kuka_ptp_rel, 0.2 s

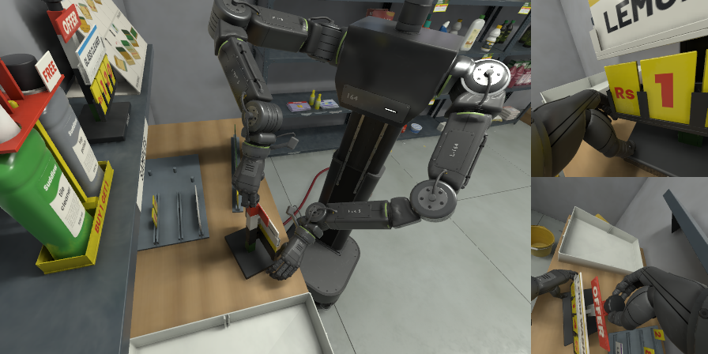R joints 108 37 -124 105 73 -48 60, 532 -123 1119, -16 -5 -99, 94 29 -17, 23, tips 9 21 104, 20 56 105, 4 57 105, -9 36 47, -18 35 43. L joints 49 12 -105 72 -20 -58 146, 543 -34 888, 42 -42 -81, -89 -34 -29, 45, tips 13 -10 104, 18 -68 105, 3 -68 105, -10 -68 102, -23 -70 91. Torso joints 906. Base. Camera 885 118 1609, -61 -37 -70, -58 81 7

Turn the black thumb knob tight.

R: PTP_REL {A1 -0.39, A2 -1.46, A3 0.76, A4 0.18, A5 -1.71, A6 -5.76, A7 12.34}
R: GRIP(7.9)
L: PTP_REL {A1 -0.02, A2 -0.04, A3 0.00, A4 -0.07, A5 -0.02, A6 0.02, A7 0.02}
L: GRIP(51.3)
L: SET_thumb({thumb_x -0.6, thumb_y -1.1, thumb_z -0.5})
